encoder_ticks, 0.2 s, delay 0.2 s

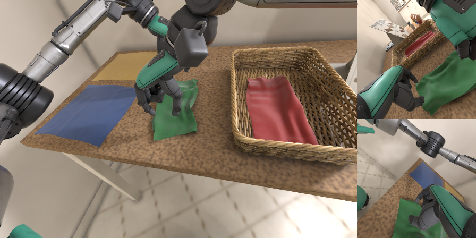R joints 127 9 -91 90 119 -57 -24, 438 180 868, -1 0 -100, -19 98 0, 24, tips 15 20 124, 16 74 125, 6 43 74, -10 40 66, -21 39 60. L joints 106 50 -65 78 111 -87 -51, 617 212 873, 0 0 -100, -15 99 0, 24, tips 15 -20 124, 15 -74 125, 6 -44 74, -10 -40 66, -21 -39 60. Torso joints 81. Base. Head 22 28. Camera 243 34 1094, 59 33 -74, 35 -93 -14
3488,2153,1017,3077,3404,1396,1778,24,15,20,124,16,74,125,6,43,74,-10,40,66,-21,39,60,3256,2614,1307,2933,3316,1060,1468,24,15,-20,124,15,-74,125,6,-44,74,-10,-40,66,-21,-39,60,81,0,0,2048,2299,2366

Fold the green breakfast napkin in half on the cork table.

3435,2145,1027,3066,3429,1355,1640,27,15,17,124,15,76,125,6,43,74,-10,40,66,-21,39,60,3255,2609,1294,2926,3295,1053,1461,27,15,-18,124,15,-76,125,6,-43,74,-10,-40,66,-21,-39,60,82,0,0,2048,2299,2366
